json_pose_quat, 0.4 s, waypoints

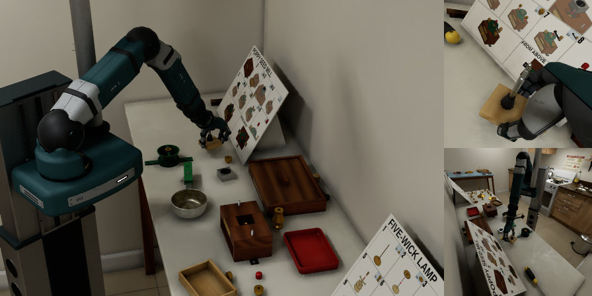R -72 646 56, -26 4 -97, 17 98 0, 55, tips 15 12 125, 21 81 126, 4 82 125. Base. Camera 1418 -747 1245, -62 60 -51, 70 72 -1
{"arm": {"position": [-0.072, 0.646, 0.056], "rotation": [0.131, -0.086, -0.988, -0.011], "gripper": 0.055, "thumb": [0.015, 0.012, 0.125], "index": [0.021, 0.081, 0.126], "middle": [0.004, 0.082, 0.125]}, "base": [0.000, 0.000, 0.000]}

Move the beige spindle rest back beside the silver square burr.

{"arm": {"position": [-0.068, 0.644, 0.058], "rotation": [0.130, -0.087, -0.988, -0.010], "gripper": 0.040, "thumb": [0.016, 0.029, 0.123], "index": [0.021, 0.069, 0.124], "middle": [0.004, 0.075, 0.124]}}
